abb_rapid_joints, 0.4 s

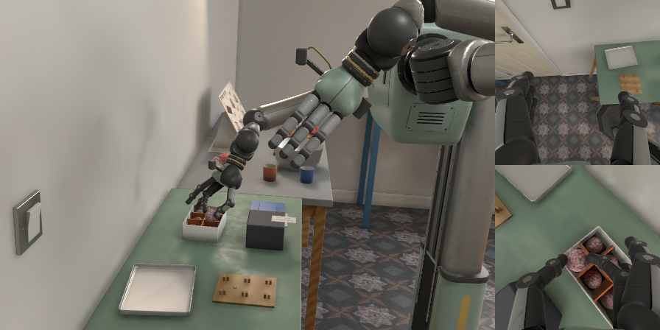R joints 16 55 -39 101 -44 -19 141, 524 -237 90, 41 40 -82, 72 -69 2, 29, tips 0 -24 145, 23 78 145, 0 23 146, -23 79 145. L joints 68 121 -41 143 -64 14 -157, 379 436 496, 60 -5 -80, -22 -97 -11, 126, tips 0 76 145, 23 -74 147, 0 -74 147, -23 -74 147. Torso joints 931. Base. Camera 492 1367 754, -4 -95 -31, -100 3 5
T_ROB_R: MoveAbsJ [16.5,54.5,-38.8,101.3,-43.8,-19.4,140.9], vmax, fine, tool0;
T_ROB_R: g_MoveTo 29.2;
T_ROB_R: Set_thumb [0.0,-24.4,144.8];
T_ROB_R: Set_index [23.0,78.0,144.8];
T_ROB_R: Set_middle [0.0,22.6,146.1];
T_ROB_R: Set_ring [-23.0,78.5,144.7];
T_ROB_L: MoveAbsJ [68.1,121.3,-40.6,142.6,-63.9,13.9,-157.1], vmax, fine, tool0;
T_ROB_L: g_MoveTo 126.1;
T_ROB_L: Set_thumb [0.0,75.8,144.9];
T_ROB_L: Set_index [23.0,-74.1,146.5];
T_ROB_L: Set_middle [0.0,-74.1,146.5];
T_ROB_L: Set_ring [-23.0,-74.1,146.5];
Set_torso [930.9];
Set_base [0.0,0.0,0.0];

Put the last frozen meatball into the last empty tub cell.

T_ROB_R: MoveAbsJ [16.0,53.5,-39.3,99.5,-42.4,-19.1,139.0], vmax, fine, tool0;
T_ROB_R: g_MoveTo 14.5;
T_ROB_R: Set_thumb [0.0,-13.3,141.5];
T_ROB_R: Set_index [23.0,78.0,145.0];
T_ROB_R: Set_middle [0.0,5.2,140.1];
T_ROB_R: Set_ring [-23.0,78.6,144.6];
Set_base [0.0,0.1,0.0];
